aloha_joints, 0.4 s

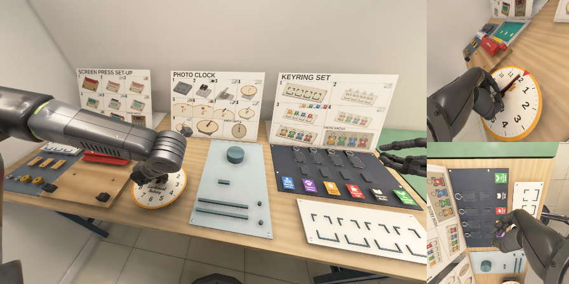R joints 96 79 -63 100 -76 92 -26, 497 -379 973, 56 67 -50, -32 -38 -87, 10, tips 15 35 124, 23 59 125, 6 59 125, -10 41 66, -22 39 60. L joints 132 40 -124 130 87 -101 159, 398 253 853, 1 3 -100, -23 -97 -3, 0, tips 18 -36 105, 19 -54 107, 7 -45 63, -10 -43 56, -22 -42 51. Torso joints 170. Base. Head 10 32. Camera 171 13 1257, 73 15 -67, 17 -99 -3
[2.301, 0.693, -2.172, 2.266, 1.512, -1.770, 2.769, 0.00, 0.018, -0.036, 0.105, 0.019, -0.054, 0.107, 0.007, -0.045, 0.063, -0.010, -0.043, 0.056, -0.022, -0.042, 0.051, 1.676, 1.372, -1.091, 1.740, -1.328, 1.614, -0.460, 0.10, 0.015, 0.035, 0.124, 0.023, 0.059, 0.125, 0.006, 0.059, 0.125, -0.010, 0.041, 0.066, -0.022, 0.039, 0.060, 0.170, 0.000, 0.000, 0.000, 0.173, 0.559]

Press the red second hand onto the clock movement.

[2.280, 0.690, -2.184, 2.265, 1.495, -1.758, 2.778, 0.00, 0.019, -0.042, 0.103, 0.020, -0.048, 0.105, 0.007, -0.045, 0.063, -0.010, -0.043, 0.056, -0.022, -0.042, 0.051, 1.679, 1.370, -1.090, 1.739, -1.328, 1.616, -0.457, 0.10, 0.015, 0.035, 0.124, 0.023, 0.059, 0.125, 0.006, 0.059, 0.125, -0.010, 0.040, 0.066, -0.021, 0.039, 0.060, 0.170, 0.000, 0.000, 0.000, 0.172, 0.559]
